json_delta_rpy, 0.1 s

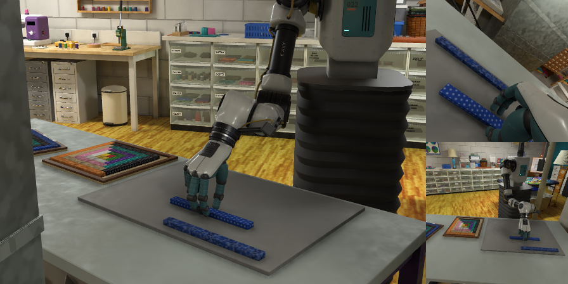R 566 -341 869, 2 -1 -100, 85 -53 2, 27, tips 15 26 125, 24 68 126, 6 68 126, -10 40 66, -22 39 59. Base. Camera 1633 -178 1316, -95 -14 -27, -15 99 0

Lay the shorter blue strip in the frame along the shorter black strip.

{}
